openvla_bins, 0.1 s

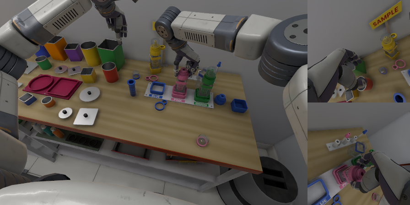R 129 -129 604, -8 73 67, 96 -13 26, 44, tips 15 16 124, 24 74 125, 6 75 125, -10 43 56, -22 42 51. L -135 -271 580, -1 62 79, -6 78 -62, 48, tips 15 -15 124, 24 -78 125, 6 -79 125, -10 -40 66, -21 -39 59. Base. Camera 530, 0 -62 -79

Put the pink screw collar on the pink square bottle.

128 128 128 128 128 128 130 128 126 128 128 130 128 128 130 128 128 128 128 128 128 128 128 128 128 128 128 128 128 128 128 128 128 128 128 128 128 128 128 128 128 128 128 128 128 128 128
